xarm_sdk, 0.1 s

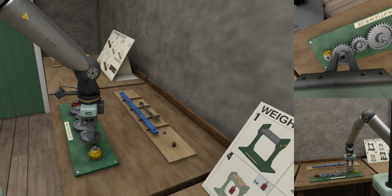R 374 324 76, 0 0 -100, 26 97 0, 27. Base. Camera 267 -260 496, 43 79 -44, 89 -44 7
arm.set_servo_cartesian([374.4, 323.6, 75.8, 179.9, -0.2, 164.9])
arm.set_gripper_position(206)
base.move(0.0, 0.0, 0.0)

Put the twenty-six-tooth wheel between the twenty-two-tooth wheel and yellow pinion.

arm.set_servo_cartesian([374.3, 322.6, 73.8, 179.9, -0.1, 164.9])
arm.set_gripper_position(8)
base.move(0.0, 0.1, 0.0)
